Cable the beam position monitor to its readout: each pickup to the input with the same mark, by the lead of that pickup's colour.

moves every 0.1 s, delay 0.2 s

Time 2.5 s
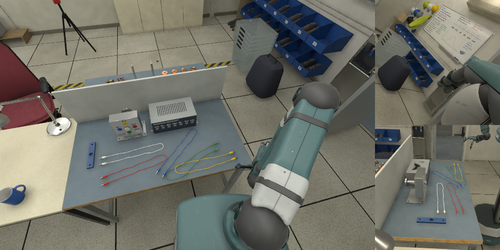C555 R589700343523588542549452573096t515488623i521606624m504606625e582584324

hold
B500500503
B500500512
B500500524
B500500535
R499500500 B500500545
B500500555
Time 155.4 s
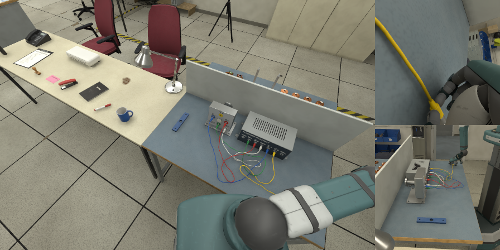C555 R652756286533589469569500572002t519533606i519556607m506544570e623620280

R499497500499499500500t500512493i503484491m500500497
R498488501t501516490i504481487m500500497
R494477506499497500500t501515491i504482488m500500497
R487469512498494501500t500511493i503485490m500500497
R480466520497491501500t499507495i502489493
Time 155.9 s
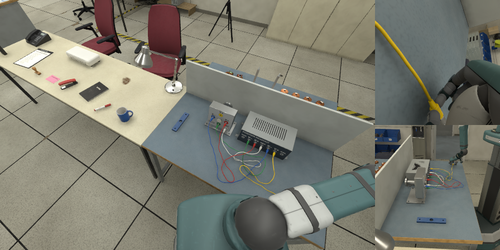C555 R650753286533589469568500573002t518533607i519556608m506544565e622617280

R473467527496488501500t500508495i503488492m500501498
R468470533496485502500t500510494i501486490
R465473536495483502500t502511494i501484489m500501500
R463476537495482502500t502513493i504483488
R462479539495481502500t502515491i504481486
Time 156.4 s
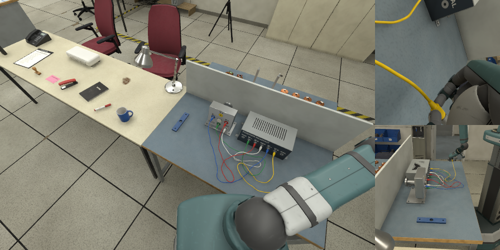C555 R637735300538588471550507586001t517534606i519556608m506545562e616599291

R461483540495479501500t502516491
R460486541494479501500
R460488541495479501500
R459491541495478501500
R458494542494478500500
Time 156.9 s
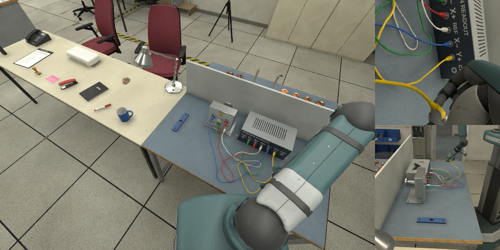C555 R617725320546586478515517597001t517534606i519555608m506545563e601586308

R458495542495478500500
R457497542495478500500
R457498543495478500500
R458499542495479499500
R458499542495480499500
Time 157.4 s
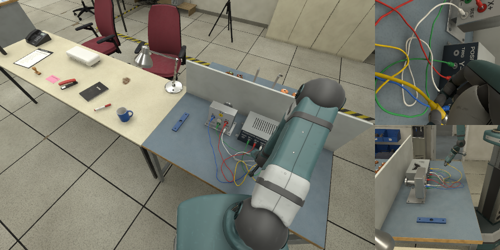C555 R596722343553584490475528593001t517534606i519555608m506545563e581580322

R457497542495480499500
R457496541495481499500i504481485
R457495540496482499500
R457494541496482498500
R458492541496483498500
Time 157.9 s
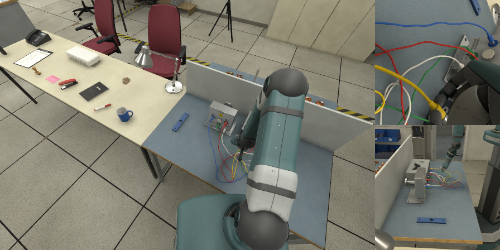C555 R574721365557582502444537574001t517534606i519555608m506545563e561578330

R458491540496484498500
R460490541496485498500
R462490542496486498500
R468492542497488498500
R476495541497491498500
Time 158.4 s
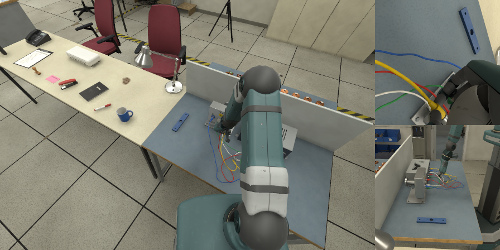C555 R553716388558580514426545550001t517534606i519555608m506545563e545579333

R487498536498495499500
R497500528
R501501518500499500500
R501501508
Rt503513493i504482486
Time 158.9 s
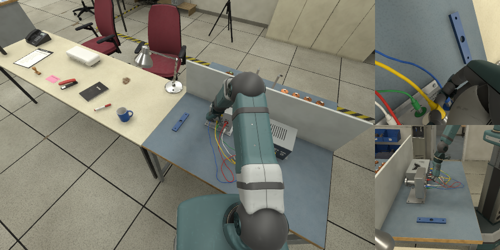C555 R545714407558580517422548539001t517534606i519555608m506545563e539586336

Rt502509496i503485489m500500499
Rt501505498i502488492
Rt500504498i502489492
hold
Rm500500501
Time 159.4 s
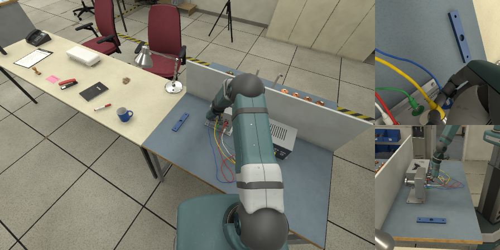C555 R545714408558580517422549539002t518534606i520555608m506545562e539587337

R504503502500501500500
R509506504500502500500
R509505505
R505502504t502505498
R503500504
